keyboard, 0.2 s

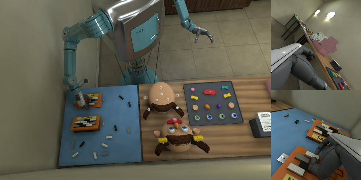R -374 1094 351, 37 93 1, 3 0 -100, 2, tips 18 34 106, 19 58 108, 6 45 64. L 446 1035 808, 0 0 -100, -100 -2 0, 96, tips 15 12 123, 21 -106 124, 4 -106 125. Base. Camera 1114, -5 92 38, 100 6 0

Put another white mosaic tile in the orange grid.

R> f4 x2
